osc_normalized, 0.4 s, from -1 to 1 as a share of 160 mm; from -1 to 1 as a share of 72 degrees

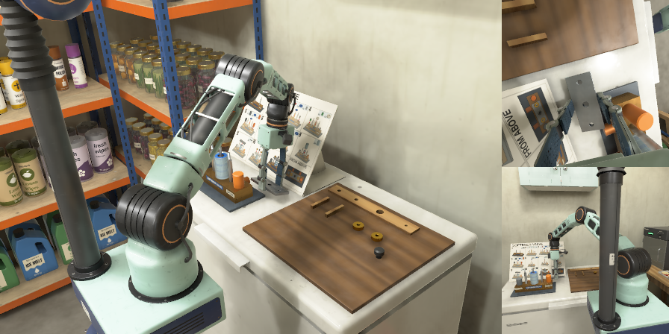R 535 309 54, -18 0 -98, -98 1 18, 54. Base. Camera -235 -722 784, 50 73 -46, 81 -59 -7

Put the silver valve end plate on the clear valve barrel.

[0.001, -0.003, 0.422, 0.001, -0.048, 0.000, 0.36, 0.000, 0.000, 0.000]
